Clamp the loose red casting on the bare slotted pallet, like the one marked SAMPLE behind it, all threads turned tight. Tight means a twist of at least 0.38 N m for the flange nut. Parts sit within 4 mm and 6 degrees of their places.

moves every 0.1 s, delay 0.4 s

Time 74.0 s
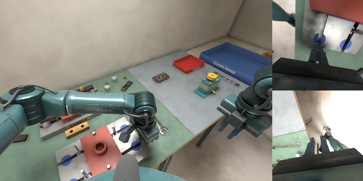C544 R571601306499600500556500417020e631541260 L506627311501600500446500584009e431564304

L485500490
L480500488
L480500487
L480500487
L480500487
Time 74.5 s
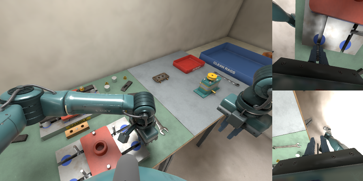C544 R571601306499600500556500417020e631541260 L505627310500600500446500584009e429564303

L480500488
L483500489e484496495
L490500493
hold
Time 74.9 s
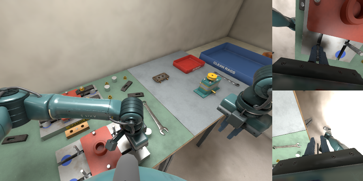C544 R571601306499600500556500417020e631541260 L497627305501600500446500584009e421565301

hold
hold
L500500500500500500511
hold
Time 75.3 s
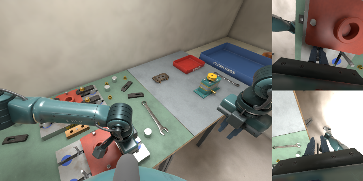C544 R571601306499600500556500417020e631541260 L490627300501600500446501584009e414564299

hold
hold
R498501501 L500498500
R488504503 L500489500
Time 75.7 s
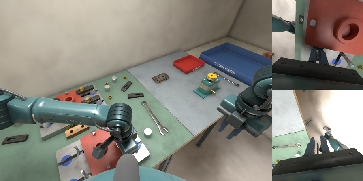C544 R571601306499600500556500417020e631541260 L490628300500600500446501584013e414564299

R477509506 L500479501
R465514510 L500474501
R458517513 L499473500500500500530
R454518513 L495471501500501500500
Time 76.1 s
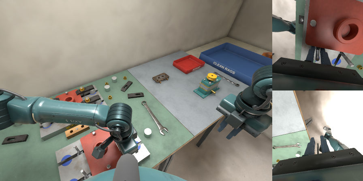C544 R571602306499600500556500417020e631541260 L490627300500600500446501584020e414564299

R453517513501501500500 L487472504500503500500
R453517513e465513543 L472478509500507500500
R453518513e464511539 L457486513500510500500
R453518514 L449493514500512500500
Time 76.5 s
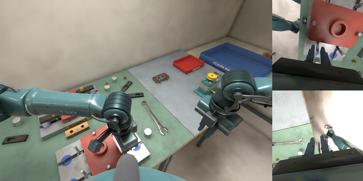C544 R555608310499600499556500417020e625545275 L489616300500600500447500585024e413559300

R454518513 L448497514500513500500
R454517513 L449499515500512500500
R456517513500501501530 L449501515500512501500
R463514510 L448502515500512501500
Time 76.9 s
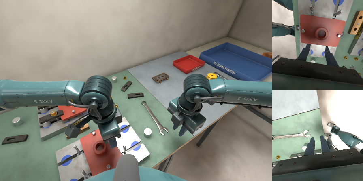C544 R535615315500600500555500417020e610551294 L476607305501600500456500590050e402552297

R472511508 L448503515500513500500
R485506504 L449503515500513500500
R495502501 L449504515500512501500
L449505515500512501500
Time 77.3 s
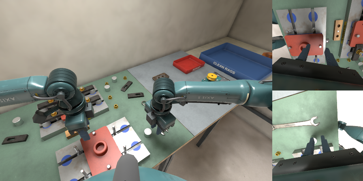C544 R516623321499600499555500416028e592557305 L454607311501600500473500596050e385549283

L449505515501513500500e487493476
L448505515501513500500
L448505515500512500500
L448506515500512501500
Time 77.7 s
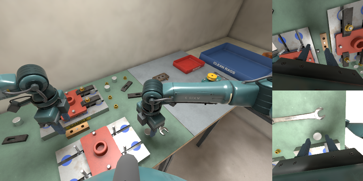C544 R511625322499600499555500416050e584559308 L432609317501600500491501600050e375547269

L449507515500513501500
L449508514500513501500
L449508514500512500500
L450509515501512500500
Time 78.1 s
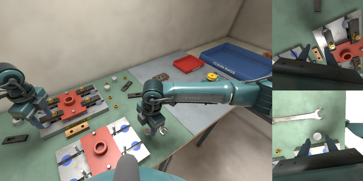C544 R511625322499600500555500416050e585559308 L410611324501600500509500600050e370545260

L450511515501513501500
L450514514500512501500
L453517514500511500500
L465519511500509500500
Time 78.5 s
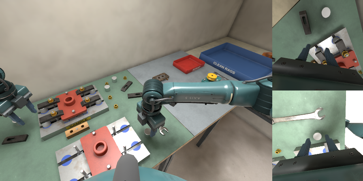C544 R511625322499600500555500416050e585559308 L388614330502600500526500596050e369546257

L477520507500506501500
L489513504501503501500
L497505501
hold
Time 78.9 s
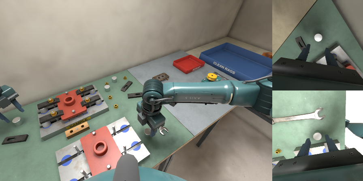C544 R511625322499600500555500416050e585559308 L368621336502600500542499591050e371548261

hold
hold
R500507501
R501514501
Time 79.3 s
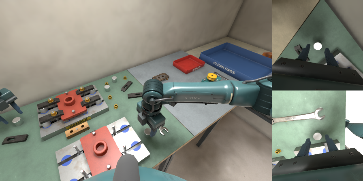C544 R511625322499600500555500416050e585559308 L364625337501600500546499589050e373550264

R501518500
R500518500
R500515500
R500510500
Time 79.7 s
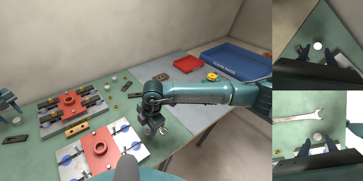C544 R511626322499600500555500416050e584560308 L364625337501600500545499589050e373550264

R500505500
hold
hold
R500500500500500499469
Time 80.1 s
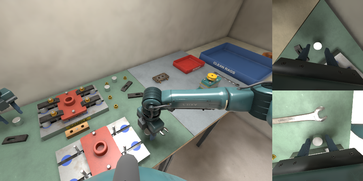C544 R511633322499600499555500416050e584563307 L364625337501600500545499589050e373550264

hold
hold
hold
hold
hold
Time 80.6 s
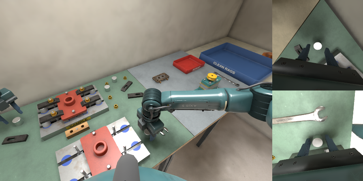C544 R511634322499600499555500416049e583564307 L364625337501600500545499589050e373550264

hold
hold
R500490500
R500480500
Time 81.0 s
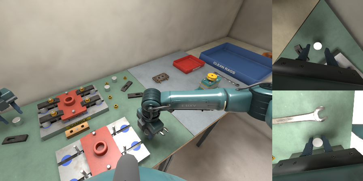C544 R511634322500600499555500416030e583564307 L364625337501600500545499589050e373550264

R498471498
R494468493
R485472483
R477482472
R473496468
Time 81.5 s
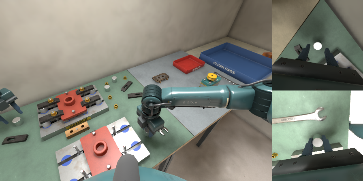C544 R511629322500600500555500416030e584562308 L364625337501600500545499589050e373550264

R475508470
R484516480
R493517491
R498514498
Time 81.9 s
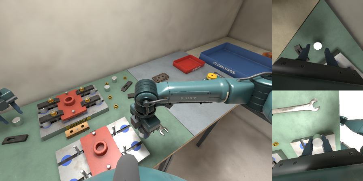C544 R504619314500600500555500416030e580558310 L364625337501600500545499589050e373550264

R500510500
hold
hold
hold
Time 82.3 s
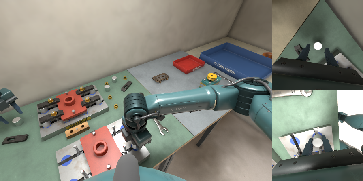C544 R498625306500600499555500416030e573562311 L364625337501600500545499589050e373550264

R500501500500500500515 L500507500
R500499500 L499513500
R500489500 L500518500
R501477500 L500519500
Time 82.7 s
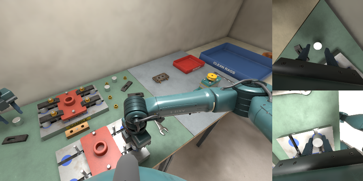C544 R498627306500600499555500416030e573564310 L364625337501600500545499589050e373550264

R510469500 L500515500
R521467500 L500510500500500500469
R537471500
R548478500500499500500 L500501500
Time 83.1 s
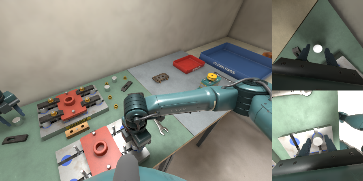C544 R498624306500600499555500416045e573563310 L364631337501600500545499589050e374552265

R554484500 L500500500
R556488499500499500500
R557490499e552483465
R557491499e550485459
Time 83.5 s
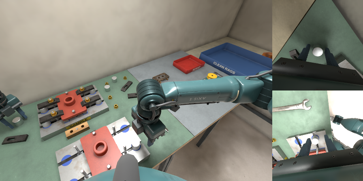C544 R510611306500600500555500416045e583556310 L364635337501600500545499589050e375554266

R556493499500499500500e545489454
R557494500e542489449
R557493500499499499500
R555493499
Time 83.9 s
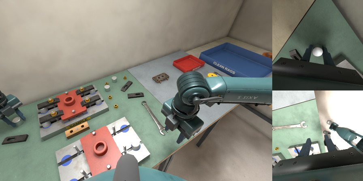C544 R533606307499600500556501417045e606550298 L364635337501600500545499589032e375554266

R547494499
R537496500500499500500
R520498500
R507499500
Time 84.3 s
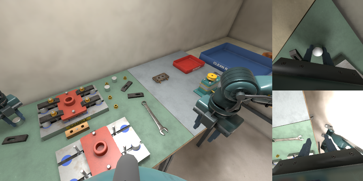C544 R557603307499600500557501418045e624545277 L364635337501600500545499589031e375554267

hold
hold
L500490500
L502478500e495487495
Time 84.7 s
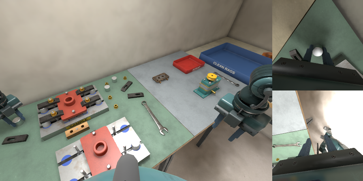C544 R570602307498600500558501419045e631542261 L363635337501600500545499589031e375554267

L510469499
L521466498
L534468497
L543473496
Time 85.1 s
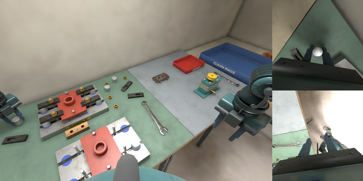C544 R570601307499600500558501419045e631542261 L364632337501600500545499589031e375554266

L549478496
L551481496
L552483496
L553485495
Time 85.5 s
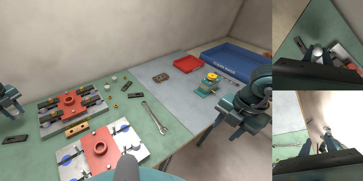C544 R570601307499600500558501419045e631542261 L374618336501600501546499589031e372547262

L553486495
L552487496e507495515
L553487496
L553487495
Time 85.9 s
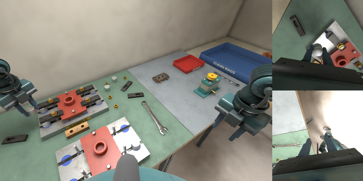C544 R570601307499600500558501419045e631542261 L396610334500600500545500589031e371545262

L553487495
L553487496
L553486495
L552487495
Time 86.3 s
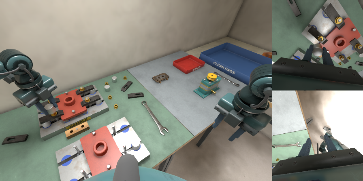C544 R570601307499600500558501419045e631542261 L418605332500600500546500589031e374544268

L553487495e526494529
L553488495e529495529
R500501500 L553492495e531495528
L553499495
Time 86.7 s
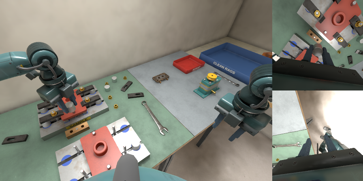C544 R570601307499600500558501419045e631542261 L440599330500600500546500589031e381543279

L552507496
L549517496
L541530496
L533540497
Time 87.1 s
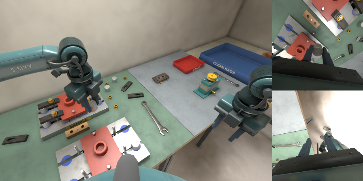C544 R570602307499600500558501419045e631542261 L463595328500600500546500589031e393542291

L522547498
L513549499
L506540499
L502529499
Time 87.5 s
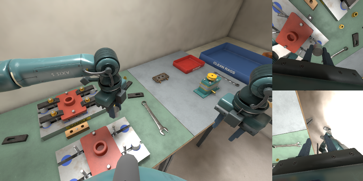C544 R570601307499600500558501419045e631542261 L482604326500600500545500589031e409545301

L500519500
L500512500
L500505500
hold
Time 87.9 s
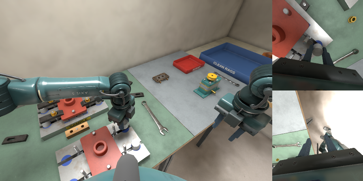C544 R570601307499600500558501419045e631542261 L488623325500600500545500589031e416555302

hold
L500500500
hold
hold
hold
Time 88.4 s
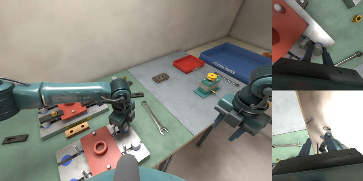C544 R570601307499600500558501419045e631542261 L488627326500600500546500589031e416558302

L500500500500500500514
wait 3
L500496500
L500486500
L500476500
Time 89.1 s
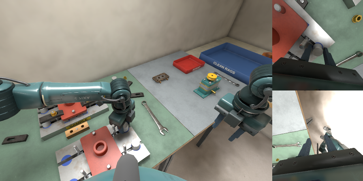C544 R570601307499600500558501419045e631542261 L488627326500600500546500589044e416558302

L499467500
L496461498
L490456496
L480459491
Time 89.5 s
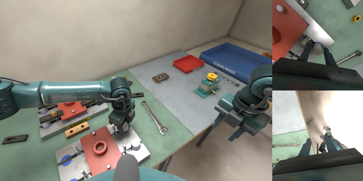C544 R570601307499600500558501419045e631542261 L488624325500600500546500589045e416557302

L467472485
L458486481
L453496479499499500500
L453500478
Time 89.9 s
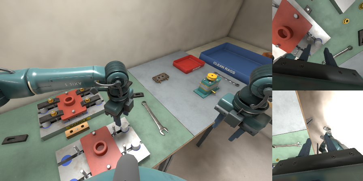C544 R570601307499600500558501419045e631542261 L486611325500600500546500589045e413549302

L452501478
L452501478500499501500
L452501478
L453501479
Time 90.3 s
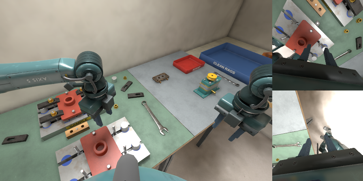C544 R570601307499600500558501419045e631542261 L469601317501600500545499589045e397545294

L453501479
L452501478499499500500
L452501478
L455501480
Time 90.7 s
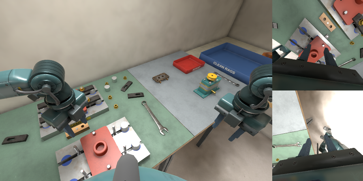C544 R570601307499600500558501419045e631542261 L451601309500600500544500590045e379544277

L463501483
L474501488
L488501495500499501500
L497500499
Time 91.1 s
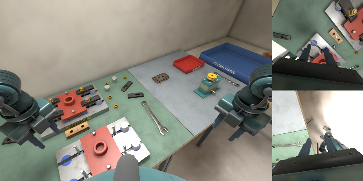C544 R570601307499600500558501419045e631542261 L429601299501600500543500590045e368543253

hold
hold
B500500501
B500499506
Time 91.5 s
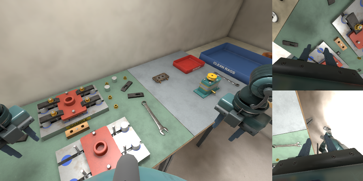C544 R570601307499600500558501419045e631542262 L417602294501600500543500590045e365541239

B500497514
B499495523
B499493531
B499491538
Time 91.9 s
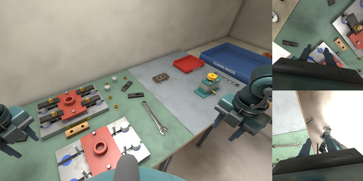C544 R570601307499600500558501419045e631542261 L417602294500600500543500590045e365541239

B499489546
B499488553
B499487560
B500486565
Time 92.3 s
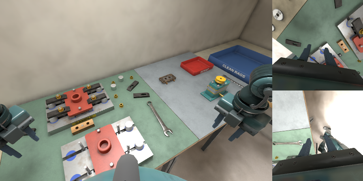C544 R570601307499600500558501419045e631542260 L417602294500600500543500591045e365541241

B499484570
B499483574
B499483579
B500482582
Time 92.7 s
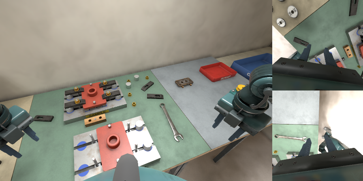C544 R570601307499600500558501419045e631542258 L417602294500600500543500591045e365541242

B499482583
B499481584
B499481584
B499481584
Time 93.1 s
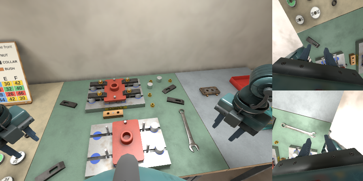C544 R570601307499600500558501419045e631542258 L417602294500600500543500591045e365541243

B499482583
B499482581
B499483577
B500484573
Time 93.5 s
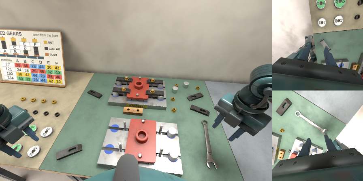C544 R570601307499600500558501419045e631542258 L417602294500600500543500591045e365541243

B500485569
B499486564
B499487557
B499489551
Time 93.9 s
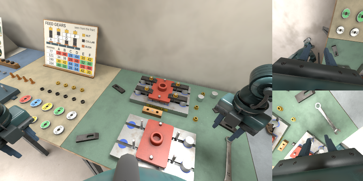C544 R570601307499600500558501419045e631542258 L417602294500600500543500591045e365541243

B499490544
B499492537
B499494528
B500496521
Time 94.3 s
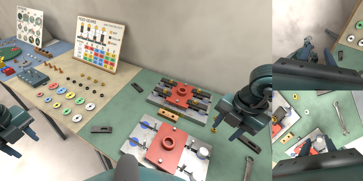C544 R570601307499600500558501419045e631542259 L417602294500600500543500591045e365541242

B500497512
hold
hold
hold
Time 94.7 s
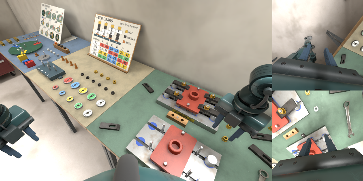C544 R570601307499600500558501419045e631542261 L417602294500600500543500591045e365541240

hold
hold
hold
R512504506500505500500
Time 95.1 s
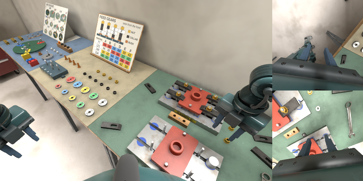C544 R570601307499600500558501419045e631542262 L417602294500600500543500591045e365541239

R525508512500510500500
R537512517500515500500
R544514520500518500500
R547516522500519500500
R547516522500519500500
